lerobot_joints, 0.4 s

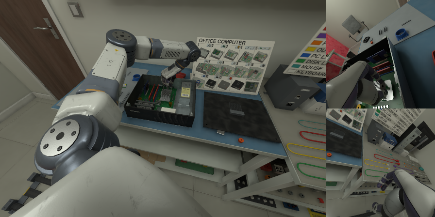R joints 120 78 -102 139 75 -79 63, 421 -269 186, 0 0 -100, 100 0 0, 37, tips 15 20 124, 24 73 125, 6 73 125, -10 40 66, -22 39 60. L joints 101 48 -115 72 90 -112 160, 537 452 70, 0 -1 -100, 77 -64 0, 5, tips 16 -32 124, 15 -60 125, 7 -45 63, -10 -43 56, -22 -42 51. Torso joints 597. Base. Head 45 48. Camera 106 56 507, 47 48 -74, 71 -70 0
{"right_j1.pos": 119.8, "right_j2.pos": 78.2, "right_j3.pos": -101.7, "right_j4.pos": 139.3, "right_j5.pos": 74.7, "right_j6.pos": -79.1, "right_j7.pos": 62.6, "right_grip.pos": 39, "right_thumb_x.pos": 14.5, "right_thumb_y.pos": 20.4, "right_thumb_z.pos": 124.0, "right_index_x.pos": 23.9, "right_index_y.pos": 72.6, "right_index_z.pos": 125.2, "right_middle_x.pos": 6.4, "right_middle_y.pos": 72.9, "right_middle_z.pos": 125.1, "right_ring_x.pos": -9.9, "right_ring_y.pos": 40.0, "right_ring_z.pos": 66.0, "right_little_x.pos": -21.6, "right_little_y.pos": 39.0, "right_little_z.pos": 59.6, "left_j1.pos": 101.0, "left_j2.pos": 47.9, "left_j3.pos": -115.0, "left_j4.pos": 71.5, "left_j5.pos": 90.5, "left_j6.pos": -111.5, "left_j7.pos": 159.6, "left_grip.pos": 6, "left_thumb_x.pos": 15.6, "left_thumb_y.pos": -32.2, "left_thumb_z.pos": 124.3, "left_index_x.pos": 15.5, "left_index_y.pos": -60.5, "left_index_z.pos": 125.2, "left_middle_x.pos": 6.9, "left_middle_y.pos": -44.7, "left_middle_z.pos": 62.7, "left_ring_x.pos": -10.1, "left_ring_y.pos": -43.4, "left_ring_z.pos": 55.5, "left_little_x.pos": -22.1, "left_little_y.pos": -42.0, "left_little_z.pos": 50.9, "t1.pos": 597.2, "forward.pos": 0.0, "left.pos": 0.0, "turn_left.pos": 0.0, "pan.pos": 45.2, "tilt.pos": 48.0}

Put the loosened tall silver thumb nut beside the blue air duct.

{"right_j1.pos": 119.8, "right_j2.pos": 78.2, "right_j3.pos": -101.7, "right_j4.pos": 139.3, "right_j5.pos": 74.8, "right_j6.pos": -79.2, "right_j7.pos": 62.6, "right_grip.pos": 39, "right_thumb_x.pos": 14.6, "right_thumb_y.pos": 20.3, "right_thumb_z.pos": 124.0, "right_index_x.pos": 23.7, "right_index_y.pos": 72.8, "right_index_z.pos": 125.0, "right_middle_x.pos": 6.4, "right_middle_y.pos": 73.1, "right_middle_z.pos": 125.2, "right_ring_x.pos": -10.0, "right_ring_y.pos": 40.2, "right_ring_z.pos": 65.5, "right_little_x.pos": -21.3, "right_little_y.pos": 39.1, "right_little_z.pos": 59.3, "left_j1.pos": 104.2, "left_j2.pos": 47.3, "left_j3.pos": -119.2, "left_j4.pos": 71.9, "left_j5.pos": 93.0, "left_j6.pos": -110.5, "left_j7.pos": 159.2, "left_grip.pos": 0, "left_thumb_x.pos": 16.8, "left_thumb_y.pos": -46.2, "left_thumb_z.pos": 120.1, "left_index_x.pos": 17.4, "left_index_y.pos": -46.8, "left_index_z.pos": 120.9, "left_middle_x.pos": 6.9, "left_middle_y.pos": -44.2, "left_middle_z.pos": 63.3, "left_ring_x.pos": -10.3, "left_ring_y.pos": -43.7, "left_ring_z.pos": 55.3, "left_little_x.pos": -21.5, "left_little_y.pos": -41.5, "left_little_z.pos": 51.3, "t1.pos": 596.8, "forward.pos": -0.2, "left.pos": 0.1, "turn_left.pos": 0.0, "pan.pos": 45.1, "tilt.pos": 48.0}
